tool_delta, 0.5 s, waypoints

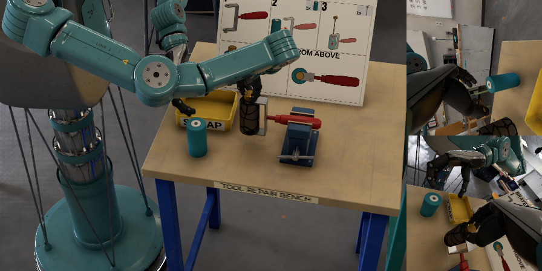R 64 1077 1270, 1 100 1, -49 0 87, 18, tips 15 30 124, 23 64 125, 6 63 124. L -69 1093 1269, 62 72 -32, 46 0 89, 66, tips 15 -7 125, 21 -87 126, 4 -88 125. Base. Camera 1245, -3 69 72, 100 5 0

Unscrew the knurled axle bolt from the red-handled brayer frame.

R500499498501501542506t501497500i500503500m500503500 L500500500500500500501t500500500i500500500m500499500 B500500500
